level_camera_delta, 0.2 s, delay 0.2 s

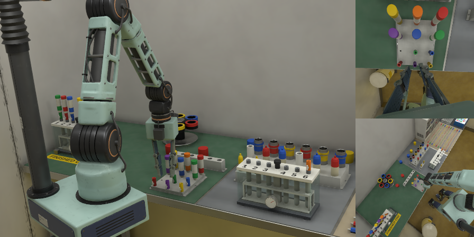R -92 695 1508, 0 100 -1, 97 0 -24, 30. Base. Camera 1640, -2 32 95, 100 7 0

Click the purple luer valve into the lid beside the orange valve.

R501512500 B500500500
